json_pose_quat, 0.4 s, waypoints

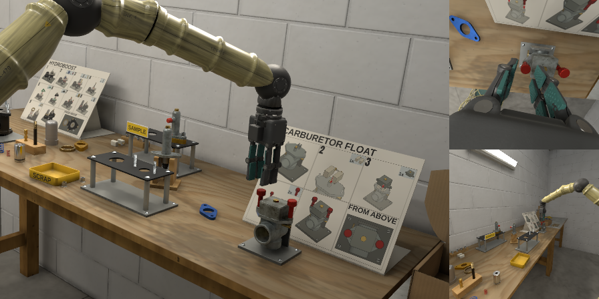R 908 -164 190, 1 0 -100, 15 -99 0, 35. Base. Camera 111 -1135 595, 55 79 -27, 83 -55 9
{"arm": {"position": [0.908, -0.164, 0.190], "rotation": [0.001, 0.997, 0.077, 0.003], "gripper": 0.035}, "base": [0.000, 0.000, 0.000]}

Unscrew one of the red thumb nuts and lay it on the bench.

{"arm": {"position": [0.908, -0.167, 0.155]}}
